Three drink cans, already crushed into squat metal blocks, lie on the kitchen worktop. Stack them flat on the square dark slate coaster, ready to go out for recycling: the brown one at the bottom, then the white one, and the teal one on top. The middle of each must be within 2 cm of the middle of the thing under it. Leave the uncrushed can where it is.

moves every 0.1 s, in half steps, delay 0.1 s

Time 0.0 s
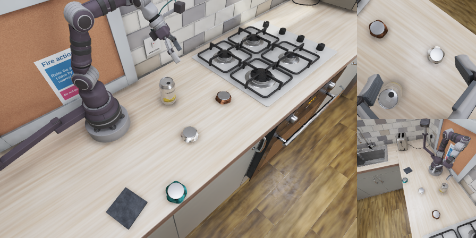C551 R496597394551583478494477403092e434559386

hold
R504506502500498500500
R511516505502496498500
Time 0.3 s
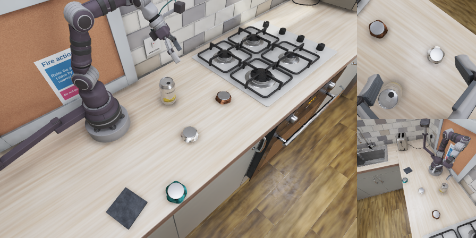C551 R496597394551583478494477403092e434559386

R527534511504490497500
R544556520509484495500
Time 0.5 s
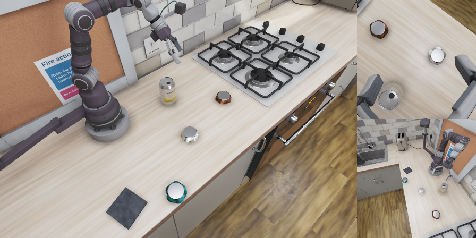C551 R498599395552583479496478403092e434559385

R559578525511478493500
R571594531513474492500
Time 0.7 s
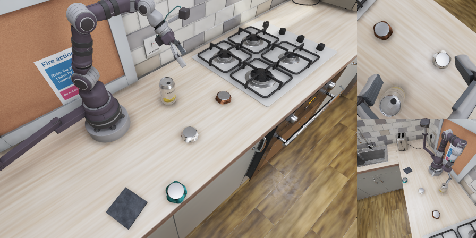C551 R501603396554582483500480402092e436559385

R576602536515472490500
R578606536517472490500
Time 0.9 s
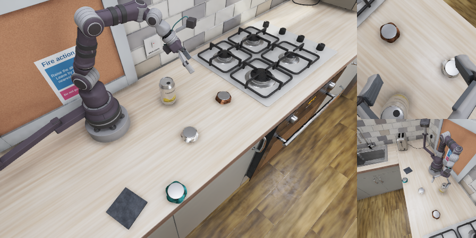C551 R509613399557581492509484402092e443563382

R578608536517472490500
R576610534515472490500
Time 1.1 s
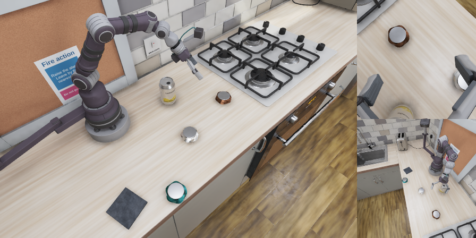C551 R515622402560580500516489402092e450567380

R576610534515472490500
R574612533515474492500
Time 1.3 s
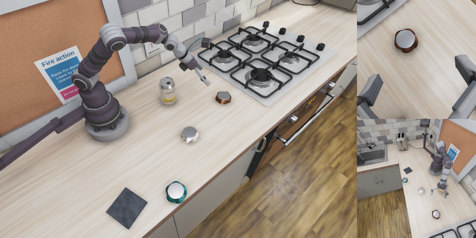C551 R520629404561579507522491403092e453570380

R569606529515476492500
R561596526513478494500
